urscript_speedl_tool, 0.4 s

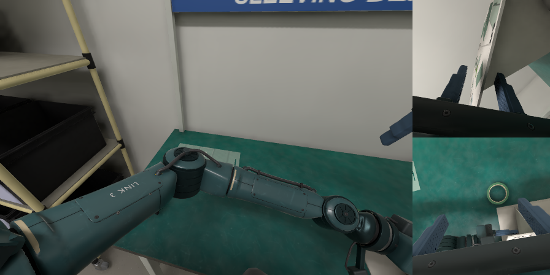R 392 178 229, 10 92 37, 97 0 -25, 110. L 429 350 93, 90 22 -38, 23 50 83, 44. Base. Head 15 36. Camera 1275, 0 59 81, 100 0 0

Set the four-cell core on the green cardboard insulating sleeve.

speedl(in_tool([0.000, 0.000, 0.000, 0.00, 0.00, 0.00]), a=5) # right
rq_move(0) # right
speedl(in_tool([0.003, 0.001, -0.141, 0.01, 0.05, 0.04]), a=5) # left
rq_move(120) # left
set_base([0.000, 0.000, 0.000])
set_head([0.00, 0.00])
